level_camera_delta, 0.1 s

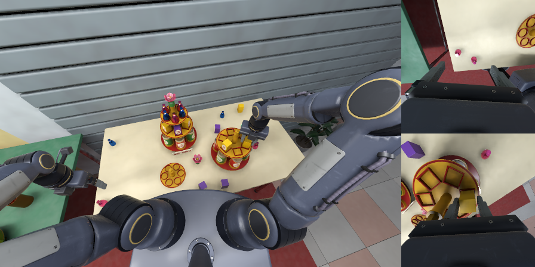R 233 602 358, 0 100 0, 93 0 -36, 42. L -439 574 134, 0 100 0, 100 0 7, 110. Base. Head 0 56. Camera 795, 0 83 56, 100 0 0

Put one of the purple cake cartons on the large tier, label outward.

R500476500500500500500 L500500500 B500500500 E500500
